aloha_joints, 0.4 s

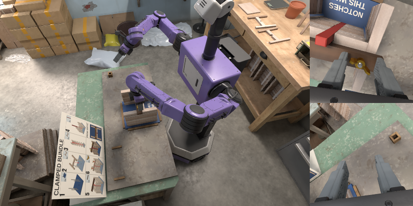R joints 107 87 92 134 38 99 54, 482 -339 285, 65 -14 -75, -50 -82 -27, 48. L joints 117 20 73 97 85 96 -143, 460 12 213, 0 0 -100, 8 100 0, 48. Torso joints 748. Base. Camera 567 557 1042, -19 -52 -83, -93 38 -2
[2.048, 0.342, 1.268, 1.686, 1.492, 1.681, -2.489, 0.51, 1.874, 1.520, 1.607, 2.342, 0.669, 1.720, 0.940, 0.51, 0.748, 0.000, 0.000, 0.000]

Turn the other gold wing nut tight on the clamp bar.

[2.151, 0.604, 1.284, 1.905, 1.402, 1.604, -2.251, 0.51, 1.874, 1.515, 1.608, 2.343, 0.666, 1.725, 0.943, 0.51, 0.748, 0.000, 0.000, 0.000]
